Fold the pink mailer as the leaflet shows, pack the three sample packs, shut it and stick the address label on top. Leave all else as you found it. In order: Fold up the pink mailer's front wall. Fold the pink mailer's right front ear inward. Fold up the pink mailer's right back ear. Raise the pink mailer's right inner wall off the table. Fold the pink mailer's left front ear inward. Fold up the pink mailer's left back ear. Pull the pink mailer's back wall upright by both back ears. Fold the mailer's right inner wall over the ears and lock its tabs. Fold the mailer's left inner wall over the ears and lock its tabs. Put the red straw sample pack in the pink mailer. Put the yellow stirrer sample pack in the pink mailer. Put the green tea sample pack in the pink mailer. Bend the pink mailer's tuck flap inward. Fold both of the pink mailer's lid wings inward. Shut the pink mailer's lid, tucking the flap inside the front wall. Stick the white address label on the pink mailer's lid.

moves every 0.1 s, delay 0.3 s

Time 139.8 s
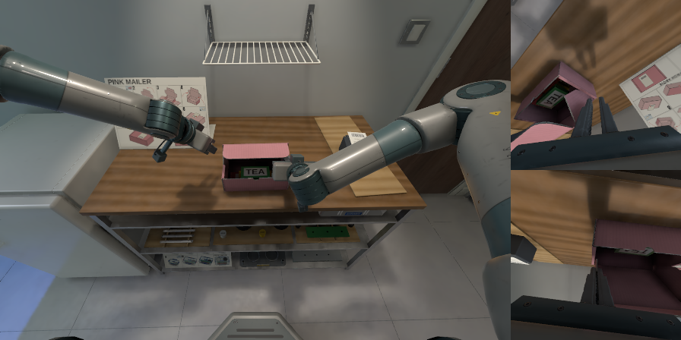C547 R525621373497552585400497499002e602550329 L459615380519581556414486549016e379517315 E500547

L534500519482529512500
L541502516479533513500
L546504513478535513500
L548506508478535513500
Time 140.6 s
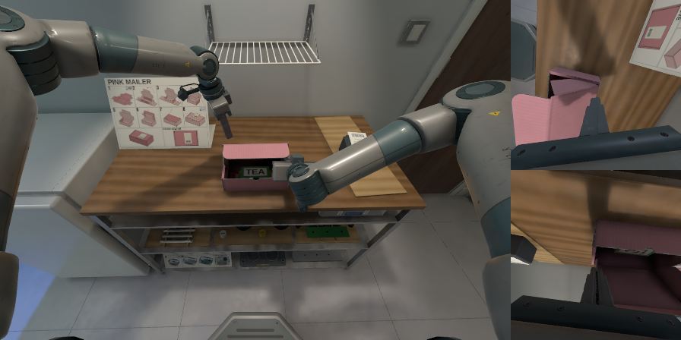C547 R525621373498552585400497499002e602550329 L476614396515599507463499593000e408525332 E500547

L527518485
L512512487
R499499499501500500514
hold
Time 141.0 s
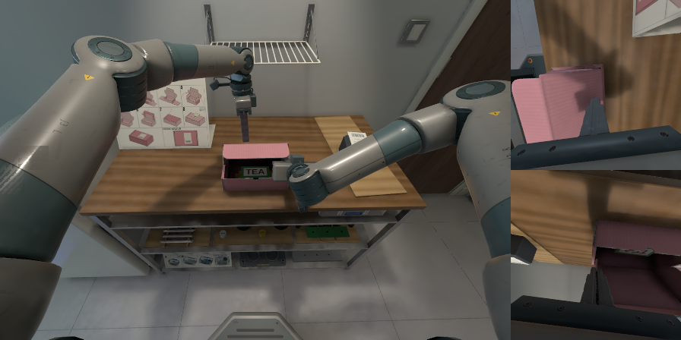C547 R525621373497552585400497499002e602550329 L489618395504599486489514598000e437537338 E500547

hold
hold
hold
R500495489
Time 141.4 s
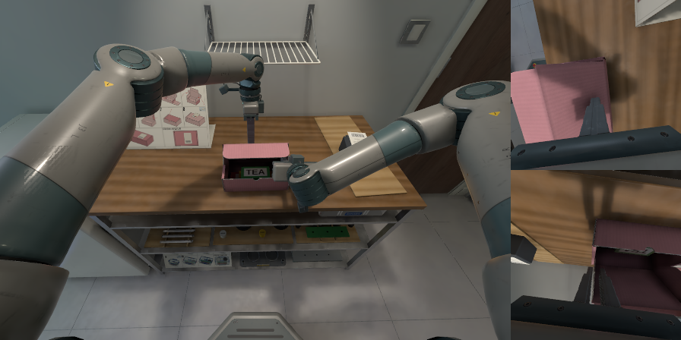C547 R525621373497552586400497499016e602550329 L494622392501599483495517598000e441538338 E500547

R501491477500499499500
R513488475494498499500e517485490
R530487483487498498500e537467478
R535479495479499498500
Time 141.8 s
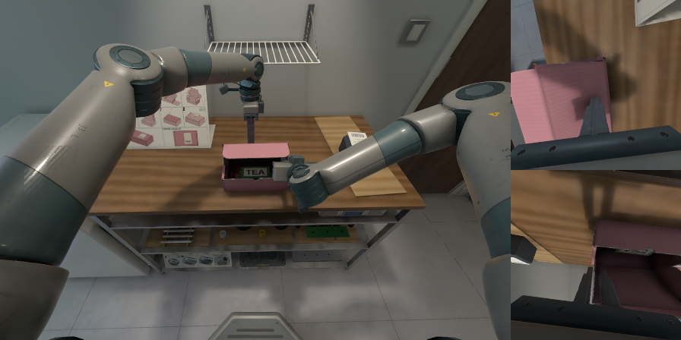C547 R525621373497551586400497499016e602550329 L494622392500598483495517598000e440538338 E500547

R527468502473499497500
R514458505470498498500
R503451506468498498500
R492450503469498499484e500454486
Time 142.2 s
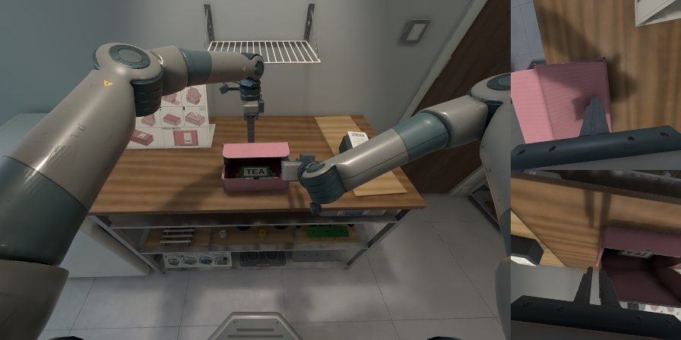C547 R530618367497557582400498497016e610542324 L494621392500598483495517598000e441538338 E500547

R477455496473499500500
R460466487479499500500
R444479479487499500500
R433492476e439487527
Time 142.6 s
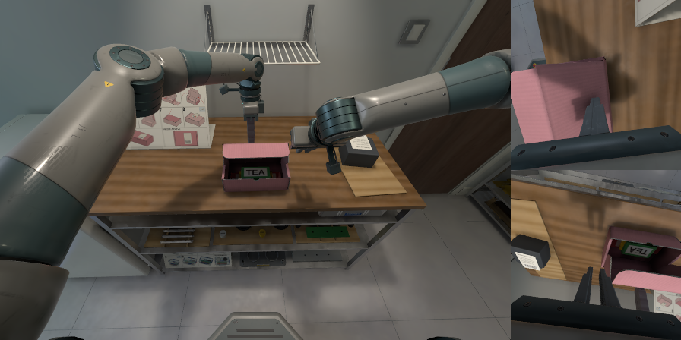C547 R536604370499582557400501496014e616523316 L494622392500599483495517598000e440538339 E500547

R427505477e432493529
R434511483e436498526
R454510489
R475505494
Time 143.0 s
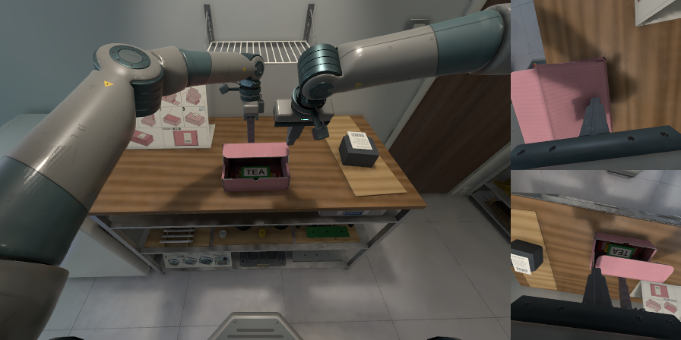C547 R521596365498591541400500495000e604516321 L494622392500598483495517598000e440538338 E500547

R491501497
hold
hold
R500511499500501500500 L500501500500501500500
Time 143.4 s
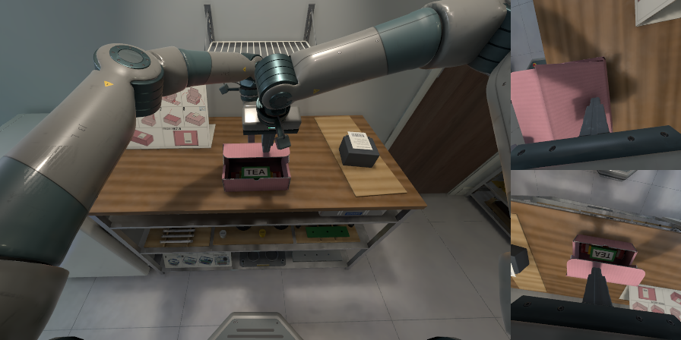C547 R505599361498591541400500495000e588514327 L494622392501598483495517598000e441538338 E500547

R500523500500502500500 L501502501500502500500
R500534502 L502503501
R500538503
R499535505 L501503498
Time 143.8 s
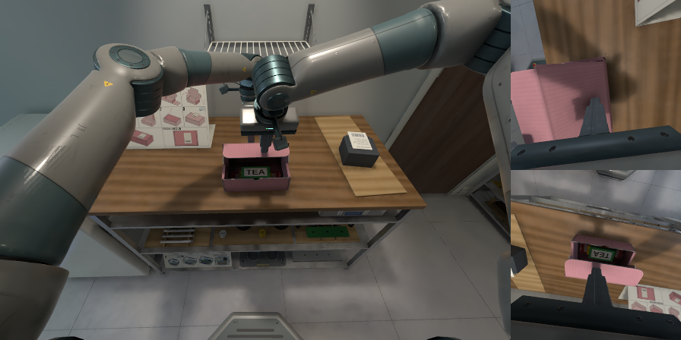C547 R504599361498591541400500495000e587515328 L494622392501598483495517598000e440538338 E500547

R499532506e495522508 L500503497
R499530506e495520507 L499504495
R500530505 L499505494
R500531502 L500508492
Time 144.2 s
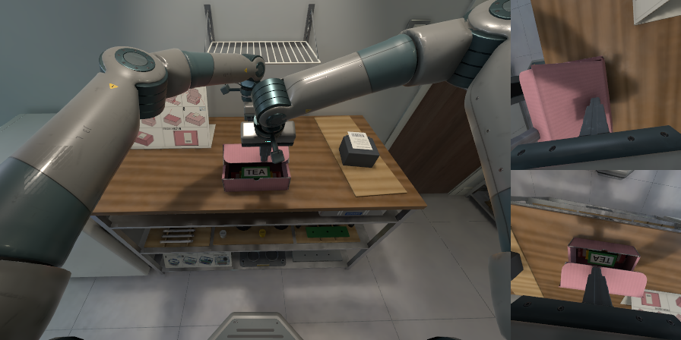C547 R504610362498591541400500497000e586522330 L495623393500598482497518598000e442539339 E500547

R500532500 L500510492
R500532497 L500512491
R500531494 L500514491
R500523494 L500512493
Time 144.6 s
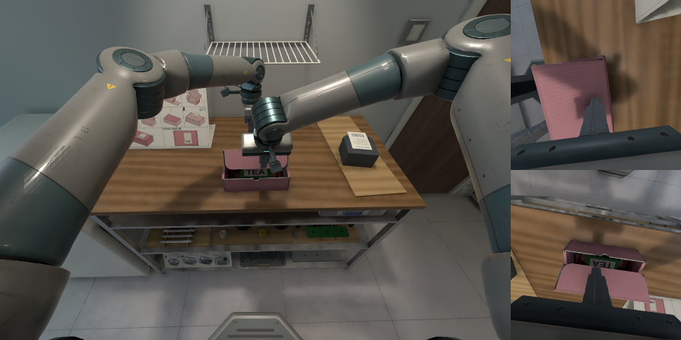C547 R504618364498591541400500497000e585528333 L495624392500599483497517598000e441540339 E500547

hold
R500505499
Re499498500
hold
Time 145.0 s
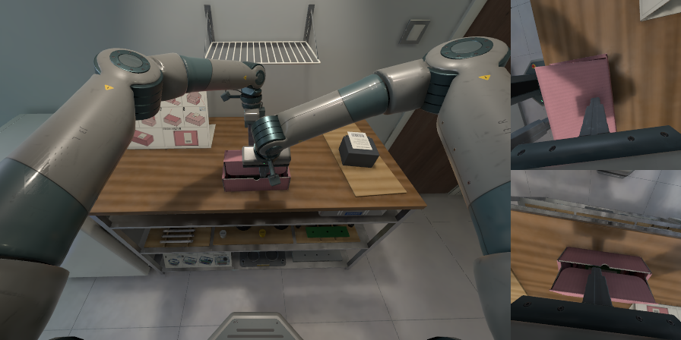C547 R504628363499591540400500497000e584535334 L495627390500599483497517598000e439540339 E500547

hold
hold
L499505497
R500498499 L499508497
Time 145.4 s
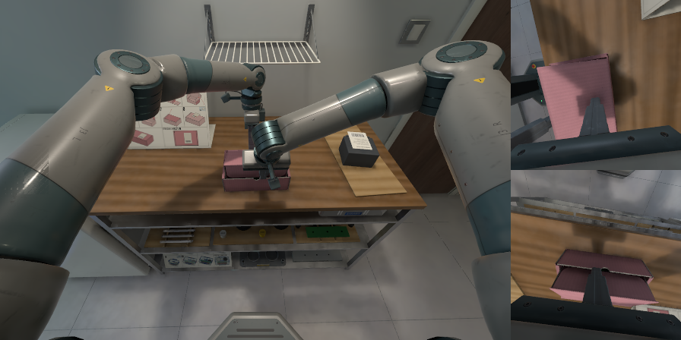C547 R504631362498591540400500497000e583536335 L495628389500598483497517598000e439541339 E500547

R500494488 L499511496
R502488477 L500511496
R513473470 L500511497
R523461469 L500510497
